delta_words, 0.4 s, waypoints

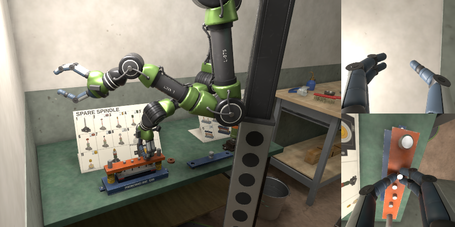R -89 588 956, 4 100 -4, 70 -6 -71, 3, tips 0 -11 145, 12 12 146, -12 9 146. L -341 204 756, -100 -4 -1, -4 100 0, 50, tips 0 35 145, 12 -33 146, -12 -33 147. Base. Camera 1489, 2 37 93, 100 -4 0

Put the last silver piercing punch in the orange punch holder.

R right 0 open 4t500498500i500502500m500502500 L right 0 tipaway 0 open 1t500500500i500500500m500499500 B500500500
